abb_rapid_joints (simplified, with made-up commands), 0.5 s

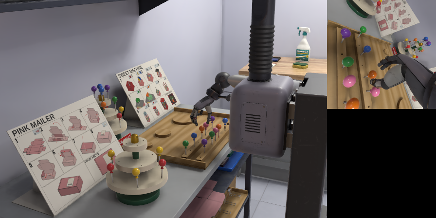R joints 125 116 55 115 -82 -64 -38, 361 -365 107, 0 0 -100, 80 60 0, 38, tips 13 14 105, 20 65 106, 5 64 105, -8 34 55. Torso joints 826. Base. Camera -163 1025 676, 43 -84 -32, -90 -44 -3
MoveAbsJ [125.5,115.7,55.4,114.9,-82.1,-64.0,-38.2], v10, fine, tool0;
g_MoveTo 38.1;
Set_thumb [12.9,13.8,104.6];
Set_index [20.2,64.7,105.7];
Set_middle [5.3,64.3,105.4];
Set_ring [-8.1,33.9,55.4];
Set_torso [826.1];
Set_base [0.0,0.0,0.0];

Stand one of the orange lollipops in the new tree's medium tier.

MoveAbsJ [124.9,115.3,51.9,113.7,-82.6,-60.4,-39.9], v30, fine, tool0;
g_MoveTo 27.8;
Set_thumb [12.9,18.8,104.6];
Set_index [20.2,58.7,105.7];
Set_middle [5.3,59.3,105.4];
Set_ring [-8.1,33.9,55.5];
